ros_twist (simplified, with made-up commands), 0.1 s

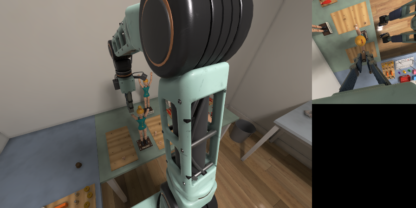R 457 36 368, 0 1 -100, -100 0 0, 14. Base. Camera -3 100 767, 70 -32 -64, -41 -91 0

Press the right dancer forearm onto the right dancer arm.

twist: {linear: {x: -0.003, y: -0.004, z: -0.072}, angular: {x: 0.00, y: 0.00, z: 0.00}}
gripper: {position: 0.000}
cmd_vel: {linear: {x: 0.000, y: 0.000}, angular: {z: 0.00}}
